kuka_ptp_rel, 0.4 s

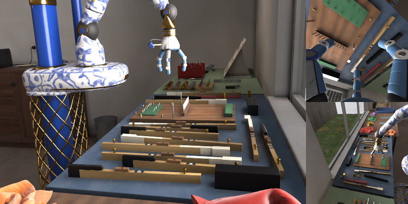R joints 2 25 -3 116 2 39 -97, 465 -35 951, 0 0 -100, -1 100 0, 110, tips 0 -65 147, 54 31 147, -54 31 147. Torso joints 584. Base. Camera 715 -1439 1137, -23 95 -23, 97 22 -5

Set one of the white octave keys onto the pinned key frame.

PTP_REL {A1 -8.10, A2 11.79, A3 1.22, A4 -0.18, A5 -0.26, A6 -11.31, A7 8.90}
GRIP(80.8)
SET_thumb({thumb_x 0.0, thumb_y 10.0, thumb_z -0.1})
SET_index({index_x -12.1, index_y -6.7, index_z -0.2})
SET_middle({middle_x 12.1, middle_y -6.7, middle_z -0.2})
